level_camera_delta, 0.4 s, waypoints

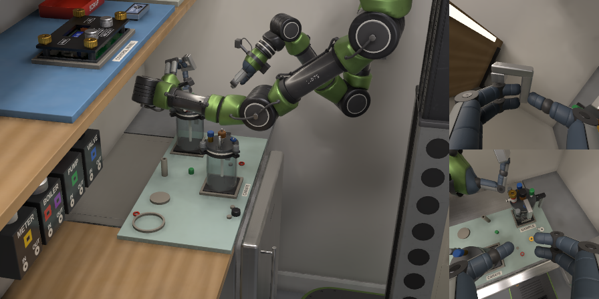R 37 830 1896, -50 81 31, 46 -6 89, 28, tips 0 -23 130, 12 22 131, -12 22 131. L -122 802 1958, 30 -21 93, 43 90 6, 8, tips 0 13 128, 12 -12 130, -12 -12 130. Base. Camera 1117, 0 49 87, 100 0 0

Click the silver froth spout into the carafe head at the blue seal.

R446454508532489533501t500500500i500500500m500500500 L501503500502501497492t500495497i500503498m500505498 B500500500
